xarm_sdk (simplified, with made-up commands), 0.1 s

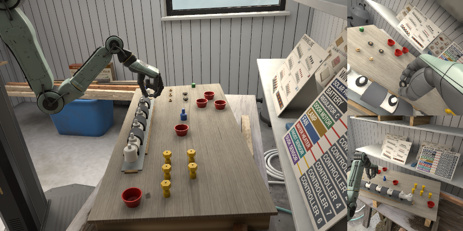R 540 8 836, 1 1 -100, 97 -24 1, 20, tips 19 33 149, 31 72 150, 8 72 150, -13 50 71. Base. Camera 396 -1098 1264, 19 88 -44, 97 -24 -7
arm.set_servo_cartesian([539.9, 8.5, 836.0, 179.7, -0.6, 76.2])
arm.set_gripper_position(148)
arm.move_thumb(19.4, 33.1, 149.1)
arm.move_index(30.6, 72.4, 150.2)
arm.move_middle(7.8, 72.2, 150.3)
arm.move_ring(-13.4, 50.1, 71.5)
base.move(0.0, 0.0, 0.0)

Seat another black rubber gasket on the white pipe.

arm.set_servo_cartesian([509.1, -31.6, 842.9, 180.1, -0.2, 76.1])
arm.set_gripper_position(38)
arm.move_thumb(19.6, 39.8, 147.8)
arm.move_index(30.0, 69.0, 149.2)
arm.move_middle(7.7, 68.8, 149.1)
arm.move_ring(-13.4, 49.3, 72.1)
base.move(0.1, 0.0, 0.0)
